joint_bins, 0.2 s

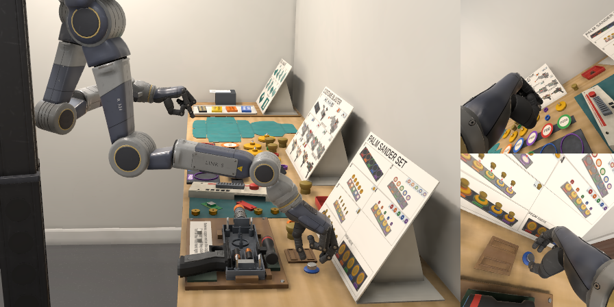R joints 30 18 -4 64 2 -45 -1, 527 -413 27, 0 0 -100, 91 -42 0, 29, tips 15 24 124, 24 69 125, 6 68 125, -10 40 66, -22 39 60. L joints 26 -17 18 111 78 -61 -78, 415 283 220, 62 -17 -77, -74 21 -64, 0, tips 21 -44 80, 17 -47 124, 6 -44 74, -10 -40 66, -22 -39 59. Torso joints 797. Base. Camera -35 -1524 614, 30 92 -27, 95 -30 1

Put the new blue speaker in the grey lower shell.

128 127 128 122 128 134 128 77 128 128 128 128 128 128 128 128 128 128 128 128 128 128 128 128 128 128 128 128 128 128 0 128 128 128 128 128 128 128 128 128 128 128 128 128 128 128 128 128 128 128
